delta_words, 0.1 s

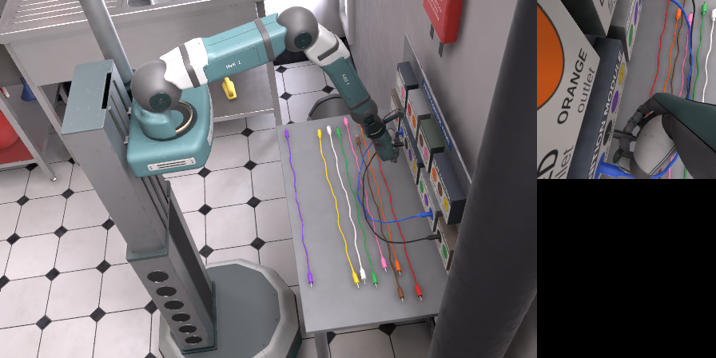R 237 1251 1139, 50 59 63, -6 75 -66, 2, tips 17 34 106, 19 57 108, 6 45 64. Camera 1359, -10 76 64, 99 13 0

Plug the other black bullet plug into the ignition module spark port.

R right 3 away 1 tipaway 0 close 2t502515492i503486491m500500501
